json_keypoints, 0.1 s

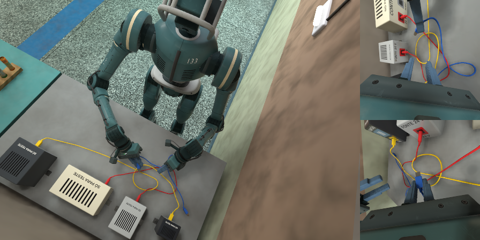R 527 3 99, 29 64 -71, 29 -77 -57, 15. L 513 116 144, 47 -41 -78, -73 31 -61, 31. Base. Camera 672 79 1091, -41 3 -91, -33 93 18
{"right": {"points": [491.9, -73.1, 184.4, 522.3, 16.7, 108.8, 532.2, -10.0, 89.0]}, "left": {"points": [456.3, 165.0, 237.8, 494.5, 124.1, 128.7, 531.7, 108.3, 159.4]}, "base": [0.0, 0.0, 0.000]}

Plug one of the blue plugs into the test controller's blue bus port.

{"right": {"points": [480.7, -119.3, 182.1, 533.1, -53.9, 95.7, 537.4, -71.5, 87.3]}, "left": {"points": [460.5, 156.5, 243.8, 491.7, 114.9, 132.8, 535.3, 110.5, 158.3]}}
